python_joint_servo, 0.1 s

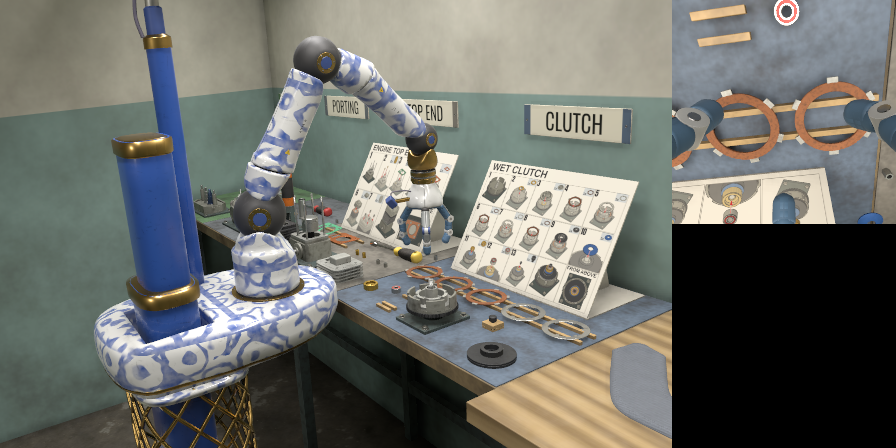R joints 24 20 21 115 -10 46 -51, 462 -48 110, 0 0 -100, 60 80 0, 90, tips 0 -53 146, 46 26 147, -46 26 146. Torso joints 514. Base. Camera -453 -1221 580, 48 84 -27, 86 -51 -8
arm.servo_j([0.424, 0.357, 0.358, 1.999, -0.171, 0.809, -0.891])
arm.gripper.move(0.090)
arm.move_thumb(0.000, -0.053, 0.146)
arm.move_index(0.046, 0.026, 0.147)
arm.move_middle(-0.046, 0.026, 0.146)
torso.move(0.514)
base.move(0.000, 0.000, 0.000)

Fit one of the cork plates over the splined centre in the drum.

arm.servo_j([0.332, 0.474, 0.351, 1.960, -0.235, 0.742, -0.826])
arm.move_thumb(0.000, -0.054, 0.146)
arm.move_index(0.046, 0.027, 0.147)
